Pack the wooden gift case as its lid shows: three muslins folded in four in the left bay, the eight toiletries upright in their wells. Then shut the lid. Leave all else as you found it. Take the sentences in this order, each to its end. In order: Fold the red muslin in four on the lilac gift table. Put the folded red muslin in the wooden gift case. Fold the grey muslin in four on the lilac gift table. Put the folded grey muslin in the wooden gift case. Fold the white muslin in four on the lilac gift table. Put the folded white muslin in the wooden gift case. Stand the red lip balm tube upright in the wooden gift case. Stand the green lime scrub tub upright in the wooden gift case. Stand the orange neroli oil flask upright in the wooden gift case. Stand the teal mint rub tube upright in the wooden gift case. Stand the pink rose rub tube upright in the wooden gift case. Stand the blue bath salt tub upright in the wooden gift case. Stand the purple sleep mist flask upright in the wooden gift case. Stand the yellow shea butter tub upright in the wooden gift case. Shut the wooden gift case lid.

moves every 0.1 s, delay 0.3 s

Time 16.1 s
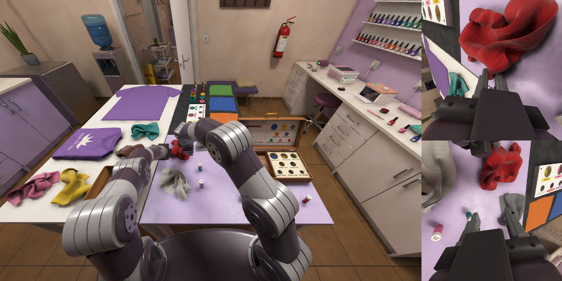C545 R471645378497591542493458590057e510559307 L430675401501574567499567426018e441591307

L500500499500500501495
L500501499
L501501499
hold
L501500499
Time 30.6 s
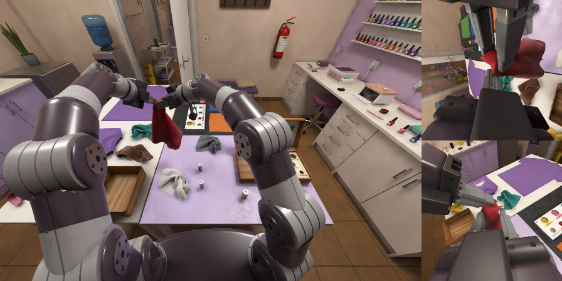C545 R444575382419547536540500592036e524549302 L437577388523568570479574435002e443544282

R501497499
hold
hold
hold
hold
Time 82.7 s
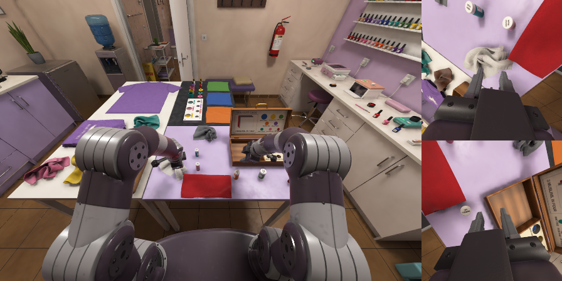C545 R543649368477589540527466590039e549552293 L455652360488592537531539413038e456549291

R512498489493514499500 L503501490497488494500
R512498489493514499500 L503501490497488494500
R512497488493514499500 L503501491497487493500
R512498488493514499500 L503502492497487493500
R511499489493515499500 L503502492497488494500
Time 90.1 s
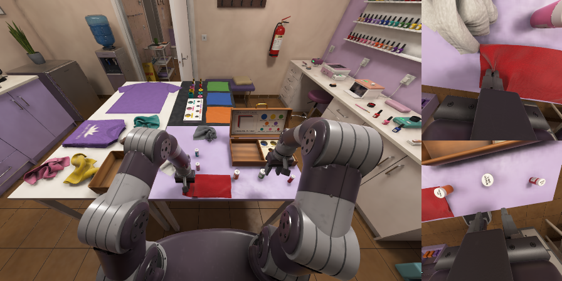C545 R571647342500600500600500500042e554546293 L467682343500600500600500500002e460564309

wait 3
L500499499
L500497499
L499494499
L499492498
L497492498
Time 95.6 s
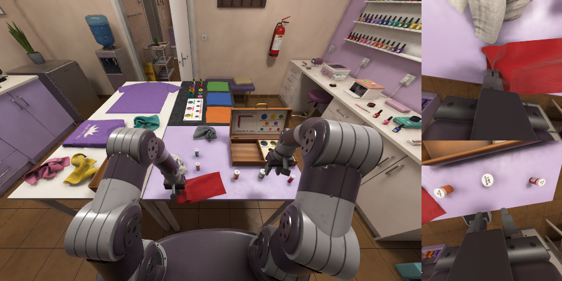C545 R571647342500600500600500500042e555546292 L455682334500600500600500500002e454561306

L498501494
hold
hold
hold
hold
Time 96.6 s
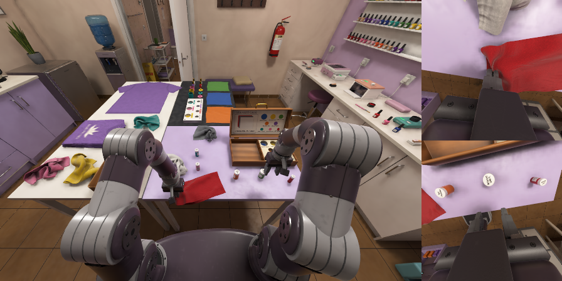C545 R569648342500600499600500501040e553546292 L454682331500600500600500500002e453560305

R464506502500497500495
R464507502500497501500
R466507502500497501494
R467508502500497501500
R468509503501497501495
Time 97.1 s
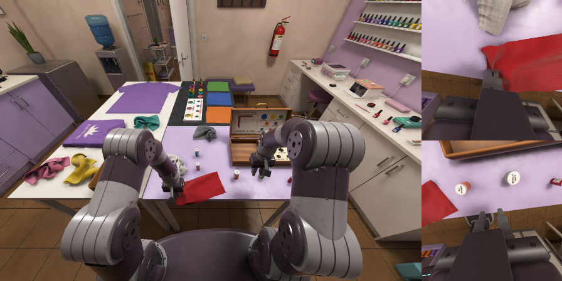C545 R551651343501600500600499506026e547546294 L455682331500600500600500500002e453560305

R469510503501496501500
R471511503500496501495
R472511503500497501500
R473511503500497501500
R473512503501497500500
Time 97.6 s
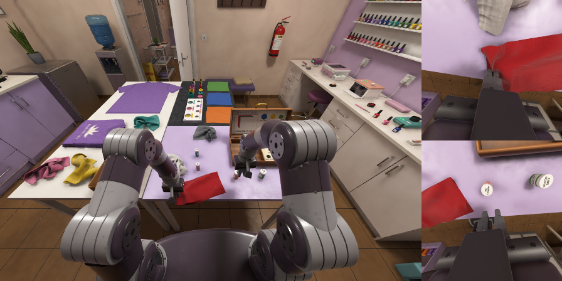C545 R532657345500600500599500513010e540549298 L455682331500600500600500500002e453560305

R473514504501496500497
R473516505500496501500
R474517505500496501495
R478518505500496501500
R483519504501497501500
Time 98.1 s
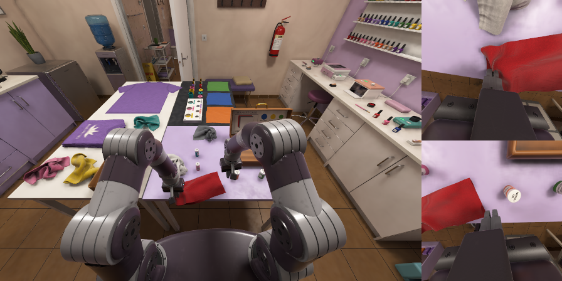C545 R519664347501600500598499519004e532554304 L455682331500600500600500500002e453560305

R490518502501498501500
R495517500500498500500
R499516500
R500514499
R500510500
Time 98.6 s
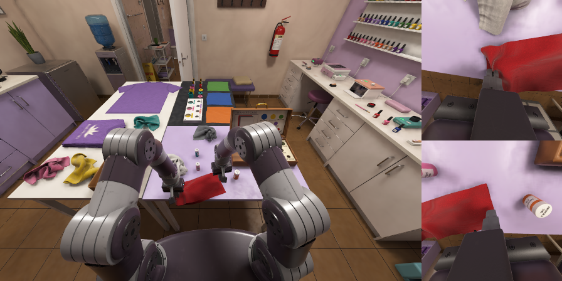C545 R511674349500600500597500524000e526562311 L455682331500600500600500500002e453560304

R500506499
R500502499
hold
hold
R499501500
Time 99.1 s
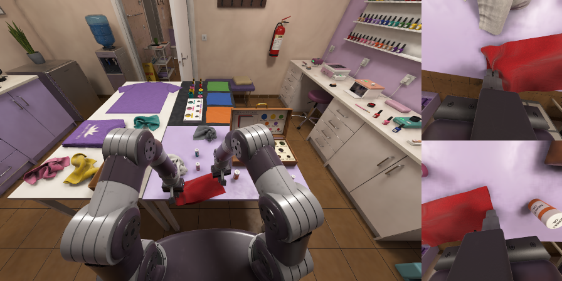C545 R511679349500600500597500525000e525565313 L455682331500600500600500500002e453560304

R497504499
R496505499
hold
R499501499
R500501499
hold
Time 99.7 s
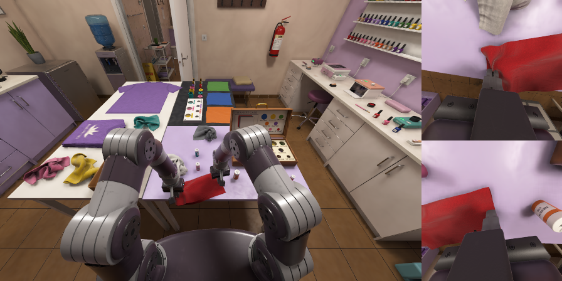C545 R510681349500600500597500525000e524566314 L455682331500600500600500500002e453560304

R500501499
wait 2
R501501497500501500500
R502501492500503500500
R503501489500505500500
R503501488500505500500
R503501488500505500500
R503501489500505500500
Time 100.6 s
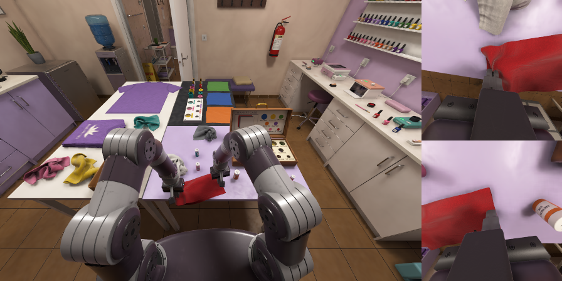C545 R511681348500600500598500522000e525566313 L455682331500600500600500500002e453560304

R504501488500505500500
R504501488500505500500
R503501489499505500500
R503501489499505500500
R504501488500505500500
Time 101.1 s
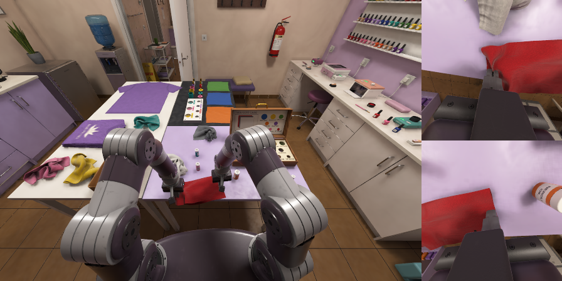C545 R512681342500600501599500512000e525564310 L455682331500600500600500500002e453560305

R504501487500506500500
R503501488499506500500
R503501489499505500500
R503501491500504500500
L500501498500500500500
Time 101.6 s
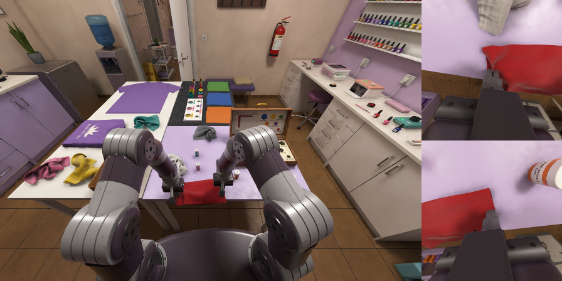C545 R514681337500600501600500502000e526562308 L455682331500600500600500500002e453560305

R501501497
hold
hold
hold
hold
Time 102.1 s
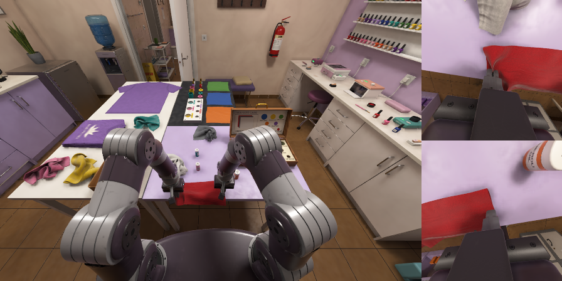C545 R515681334499600501600501498000e526561307 L455682331500600500600500500002e453560304

R501499498 L499499498
R501497498 L499497498500500500510
R501495499 L499496499500500500505
R500493499500500500510 L499495499500500500505
R500492499500500500508
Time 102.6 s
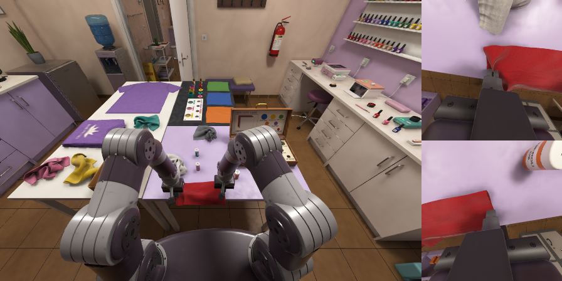C545 R515681334500600500600500498000e527561307 L454681331500600500600500500009e453559304

R500492499500500500508 L499498499500500500517
R500491500 L499497500
R500488501500500500511 L499494500500500500504
R500481503 L497485499
R500475504500500499507 L495476499500500500503
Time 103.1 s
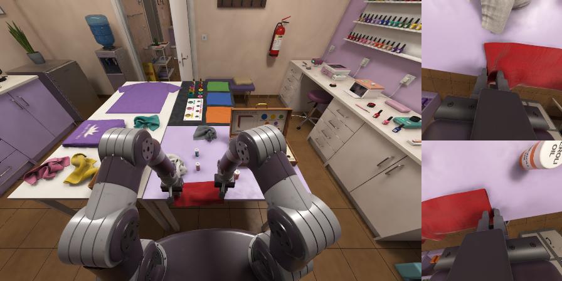C545 R515677334500600500600500498014e528558304 L454680331500600500600500500022e453558303

R500475506501500499500 L494472499501500500500
R500479507501500500505 L492471501503500500500
R498481509502499500500 L488472505504500501500
R497482510503499500505 L485472509505500501504
R496484511504499500500 L482471513505500501500
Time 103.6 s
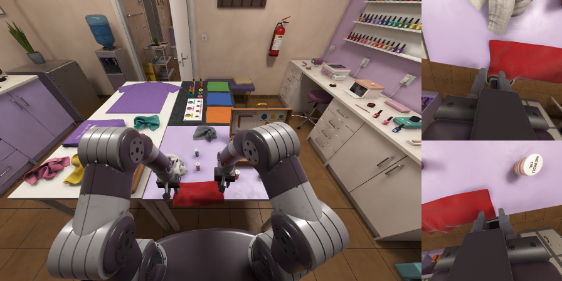C545 R515664338500600502600500498036e530552299 L450666332500600503600500500029e451550294

R495485512504499500505 L478471518505500501500
R493485513504500500500 L474470523505500500500
R493487514504500500504 L471469525506500500504
R493489514504499500500 L470470527506500501500
R492490513503499500500 L471471527505500501500
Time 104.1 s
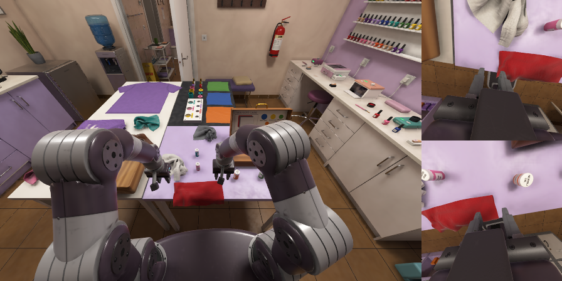C545 R511656345500600509600500499050e531549296 L438650341500599513600500500037e446544285

R494493510502499500500 L476478521504500501500
R496496507502500500500 L484485514
L493492506
R500499500501500501503 L498497501501499501500
hold
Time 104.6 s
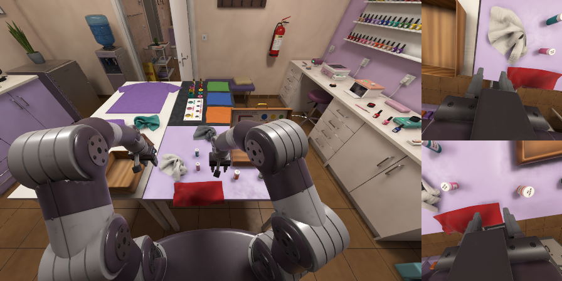C545 R508653350500599513600500500050e530549297 L426638352499598520600501500037e442543285

R501499499500500500500
hold
hold
hold
hold
L502499499
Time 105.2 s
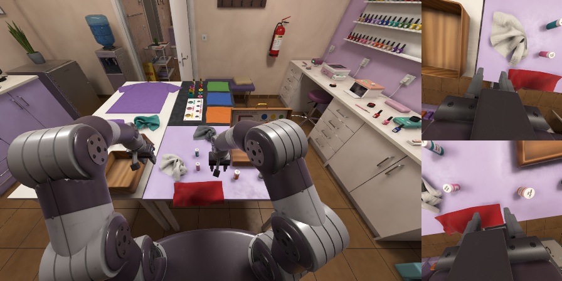C545 R508652351500599513600500500053e530549297 L425638353498598520600502501037e442543285

hold
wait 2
B497501500
B487502500
B474505500
B461507500
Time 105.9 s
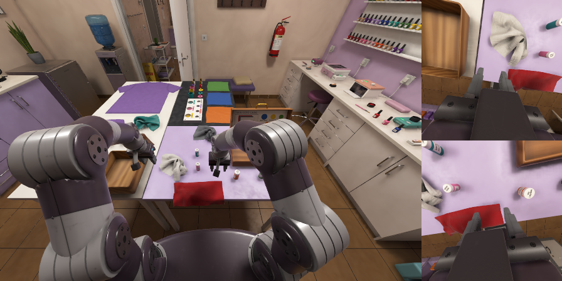C545 R508653350500599513600500500053e529549296 L425638352498598520600502501037e442543285

B451509501
B444510501
B441511500
B442511500
B446511501
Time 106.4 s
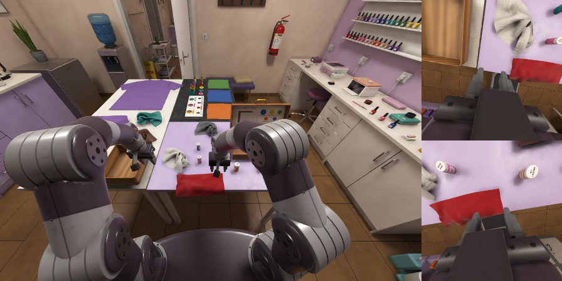C545 R508652350500599514600500500053e530549296 L425637352498598521600502501037e442543285

B452509501
B462507500
B475505500
B489502500
hold
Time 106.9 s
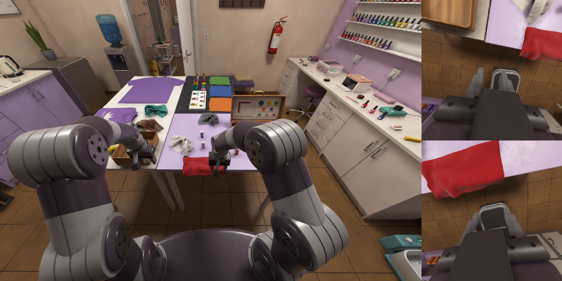C544 R508652351500599514600500500053e530549298 L425637353498598521600501501037e443543287

hold
hold
hold
hold
hold
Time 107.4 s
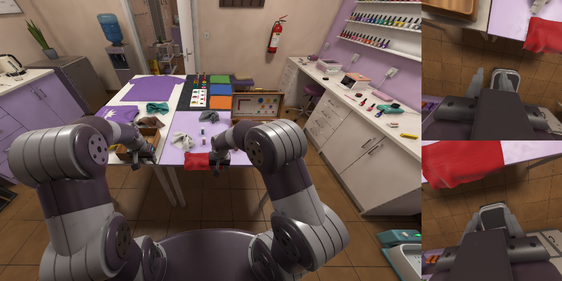C545 R508653350500599513600500500053e529549296 L425638352498598520600502501037e442543285

hold
hold
hold
Re498494505 Le500501500
hold
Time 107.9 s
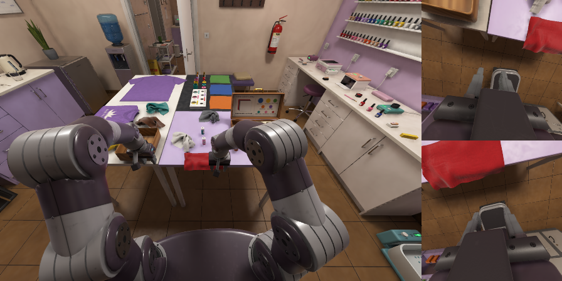C545 R508653351500599513600500500053e530549297 L425638353498598520600502501037e442543285

hold
hold
hold
R499501499502498501500
R497503500503496501500
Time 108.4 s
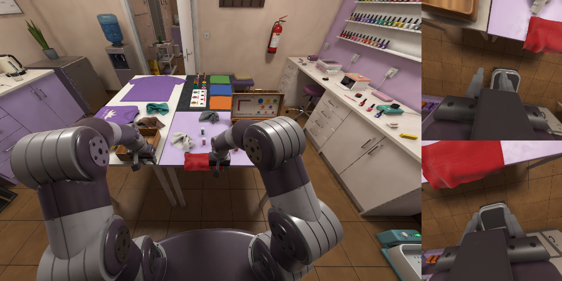C545 R508653351500599513600500500053e529548298 L425638353498598520600502501037e442544285

R494505501506493502500
R491507502508490504500
R489508502509489504500
R488509502510489504500
R487509501510489505500
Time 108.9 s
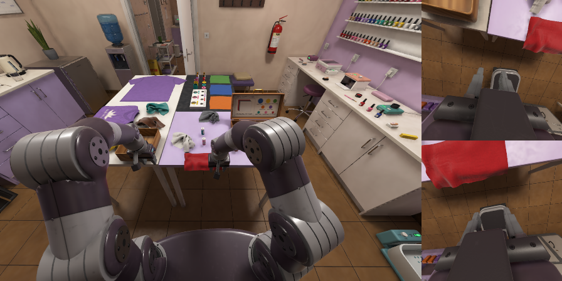C545 R506656351494598521599503511053e529549297 L425638353498598520600502501037e442544285

R488508501510491505500
R488509501509498508500
R485509500507505512500
R483509499506507513500
R482509499506507514500
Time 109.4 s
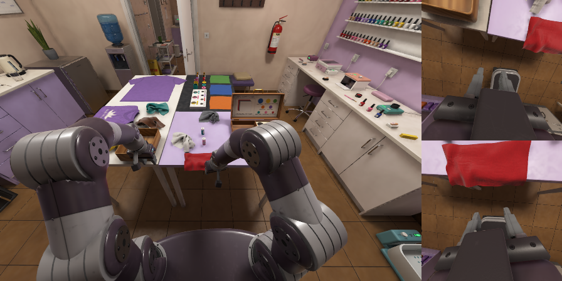C545 R499661353482592535596508527053e527552298 L425638353498598520600502501037e442544285

R484509500507508513500
R485508500507508513500
R487507499507507513500
R488506499507507511500
R490505500507503504500
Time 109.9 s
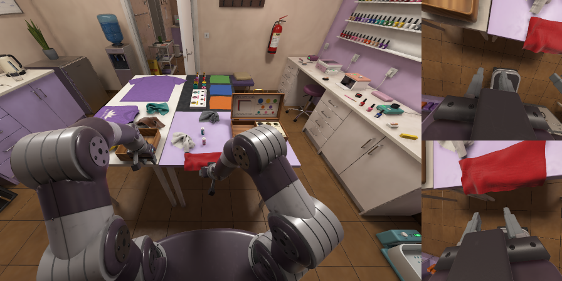C545 R490667353467579551594529515053e523558301 L425638353498598520600502501037e442544285

R493504500508498496500
R494504499508495492500
R495504499508494489500
R495503500508494488500
R496503500508493488500
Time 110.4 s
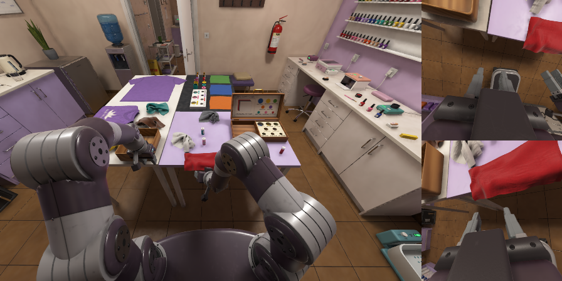C545 R485670354465571562593532516053e516564301 L425638353498598520600502501037e442544285

R496503500509493488500
R496502500509494488500
R497501500508494488500
R497502500508494488500
R497502500508494489500
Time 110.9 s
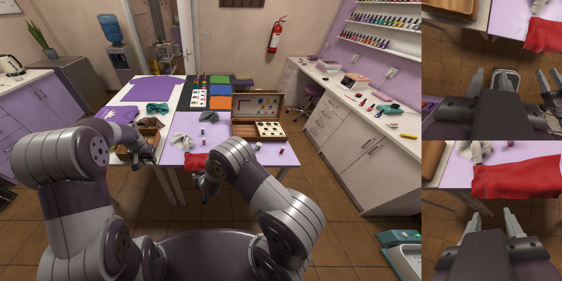C545 R482672354473567570594504533053e509567301 L425638353498598520600502501037e442544285

R497501500508494489500
R497501500509494488500
R497501501509493488500
R497500501508493488500
R497500500508494489500
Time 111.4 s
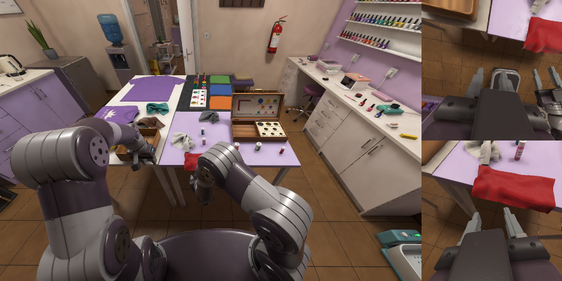C545 R480673355479561577588477542053e503571300 L425638353498598520600502501037e442544285

R497500500508494489500
R497501500508494488500
R497501501509494488500
R496501501509494488500
R495502500508494488500
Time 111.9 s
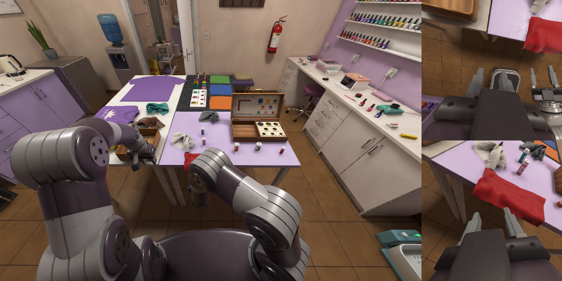C545 R478674356482553583574451547053e498576300 L425638353498598520600502501037e442544285

R495502500508493489500
R495502500508493489500
R495502500508494488500
R494502500509494488500
R493503500509494489500
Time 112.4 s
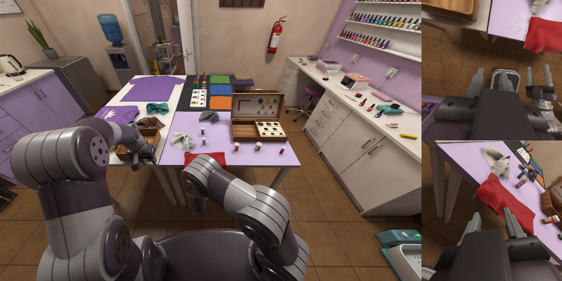C545 R475675357482543588554429545053e493583300 L425638353498598520600502501037e443544285

R493504500508496488500
R493504500507498487500
R492505500507500487500
R491506500508502487503
R490507501508503487500
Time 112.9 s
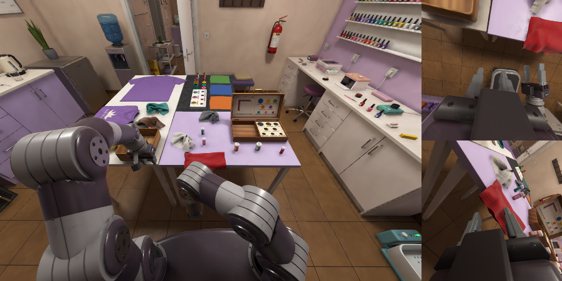C545 R470678357484533593531413537053e488591299 L425638353498598520600502501037e443544285

R489509501507504487500
R488509500507504487500
R489508500506503488500
R492505499505502491500
R495503499503501495500
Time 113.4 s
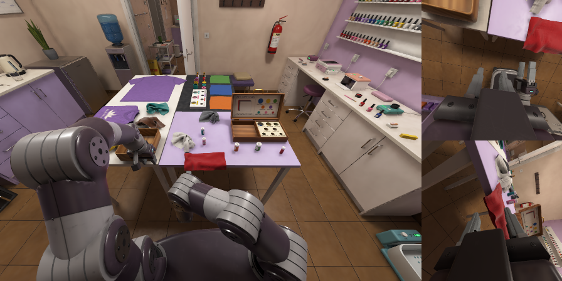C545 R465682358495524597512404524056e480603295 L425638353498598520600502501037e443544285

R498501499501500498500
hold
R501499499500500500500
hold
R501499500
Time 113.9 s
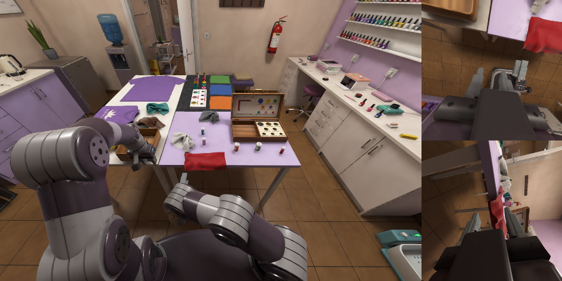C545 R461685358500518598500402518056e478609293 L426638353498598520600502501037e443544285

R501500500502500500500
R501501500503500500500
R501502500505500500500
R501502501507500500503
R501502502507499500500
R502502503507499500500
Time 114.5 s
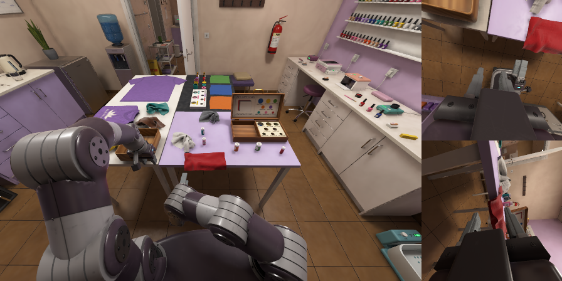C545 R461685359500513599500401513056e478612294 L426638353498598520600501501037e443544285

R502502502507500500500
R501501503507500500500
R500500503507500500500
R501500504507500500500
R502500504506500500500
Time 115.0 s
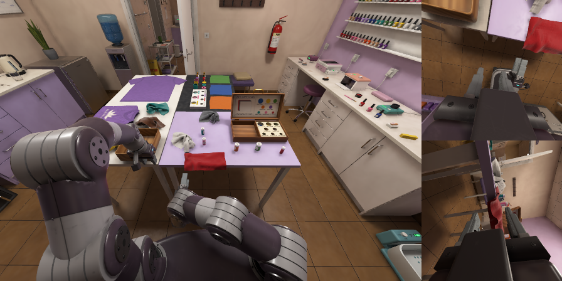C545 R462687361500500600500400500059e478621294 L426638353498598520600502501037e443544285

R502500504506500500500
R501500503505499500500
Re496504504 Le500499500
hold
R501499500501500500500
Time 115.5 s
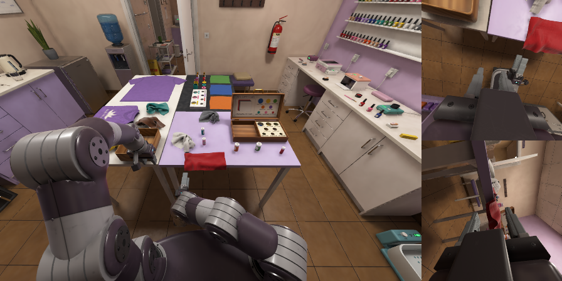C545 R462687363500488599500401488059e480629296 L426638353498598520600502501037e443544285

R501498502504500501500
R501498504505500501500
R501499504505500500500
R501499504504500500500
R501498505503500500500
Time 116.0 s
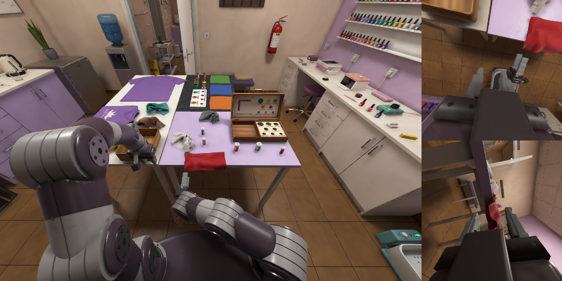C545 R462687365500483599500401483059e479631298 L426638353498598520600501501037e443544285

R501498505
R502499504501500500500
R501499504
R501499505
R501498505
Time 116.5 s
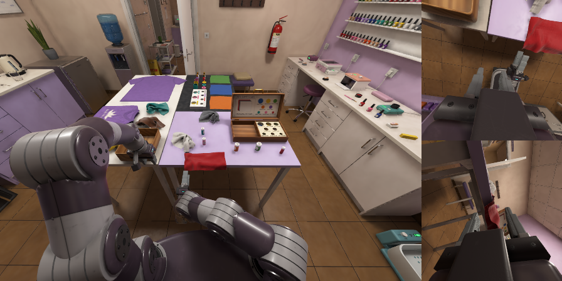C545 R462687367500479598500402479059e481635299 L426638353498598520600501501037e443544285

R501498505
R500499505
R501499505
R501499505
R501498505
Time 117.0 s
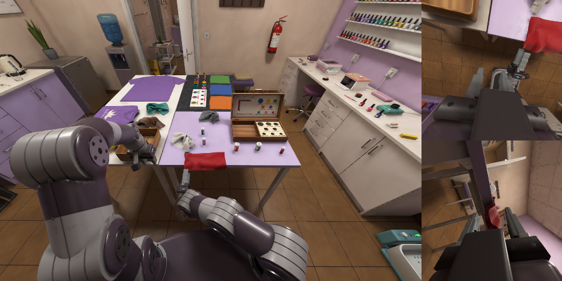C545 R462687371500479598500402479059e482635301 L426638353498598520600501501037e443544285

R501498504
R501498504
R501499505
R501498505
R501496503
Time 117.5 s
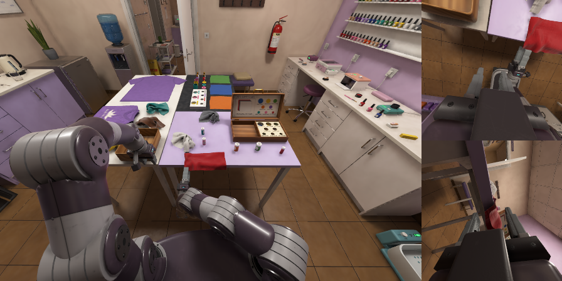C545 R462686374500479598500402479059e483635303 L426638353498598520600501501037e443544285

R501495502
R501494501
R500493499499500500500
R500493499
R501494499499500500500
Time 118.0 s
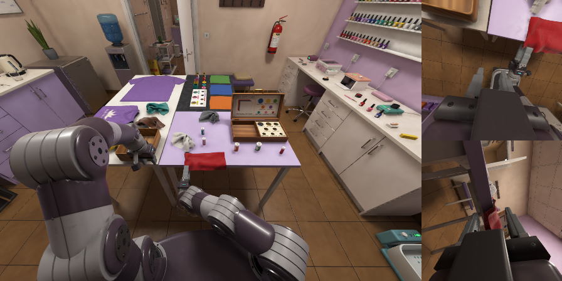C545 R462685376500479598500402479059e483634304 L425638353498598520600501501037e443544285

R501494499498500500496
R501494498497500500500
R501494498497500500500
R502494499497500500500
R502494499497500500500
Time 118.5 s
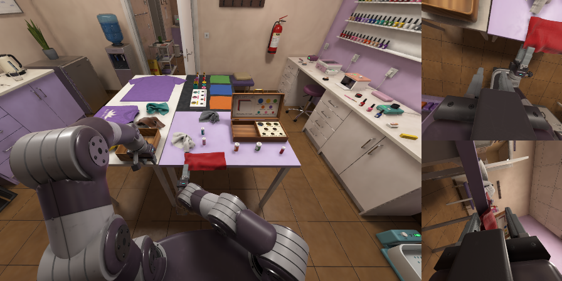C545 R462681375500483599500401483055e482628304 L425638353498598520600501501037e443544285

R501494499497500501496
R500494500497501501500
R501495500496501500500
R501494500496500500500
R501494500496500500496
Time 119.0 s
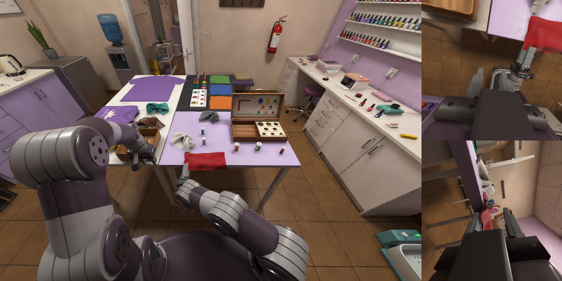C545 R462679375500490599500401490051e481622304 L425638353498598520600501501037e443544285

R501495500495500500500
R500495501495500500500
R501495501495500500500
R501495501496500500495
R501495502496500500500
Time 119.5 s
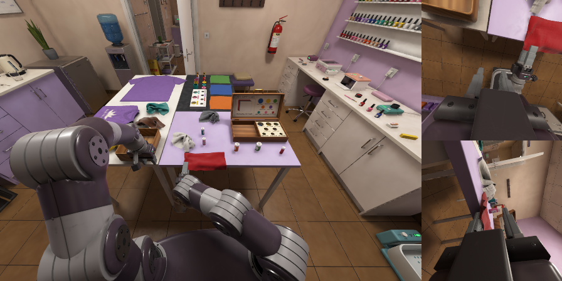C545 R462677375500498600500400498047e481614305 L425638353498598520600501501037e443544285

R501495502495500500500
R501495502495500500500
R501496503496500501500
R502497502497500501500
R501497501498500500500
